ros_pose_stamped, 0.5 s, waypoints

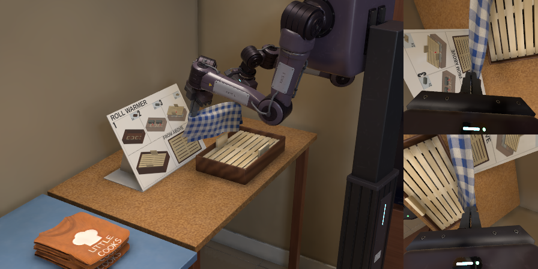R 484 -8 229, 35 -6 -94, 92 -18 35, 2. L 525 202 232, 34 -6 -94, -92 18 -35, 2. Base. Camera -795 1605 1002, 61 -67 -41, -74 -67 0
right_pose: {position: {x: 0.4844, y: -0.0082, z: 0.2290}, orientation: {x: 0.760, y: 0.625, z: 0.119, w: 0.135}}
right_gripper: {position: 0.0020}
left_pose: {position: {x: 0.5248, y: 0.2024, z: 0.2315}, orientation: {x: -0.627, y: 0.759, z: -0.136, w: 0.115}}
left_gripper: {position: 0.0021}
base: {forward: 0.0000, left: 0.0000, turn_left: 0.000}

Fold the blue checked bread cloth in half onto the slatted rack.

right_pose: {position: {x: 0.4857, y: -0.0024, z: 0.2279}, orientation: {x: 0.760, y: 0.625, z: 0.115, w: 0.137}}
right_gripper: {position: 0.0032}
left_pose: {position: {x: 0.5264, y: 0.2075, z: 0.2299}, orientation: {x: -0.627, y: 0.759, z: -0.139, w: 0.112}}
left_gripper: {position: 0.0030}
base: {forward: 0.0005, left: 0.0018, turn_left: 0.002}
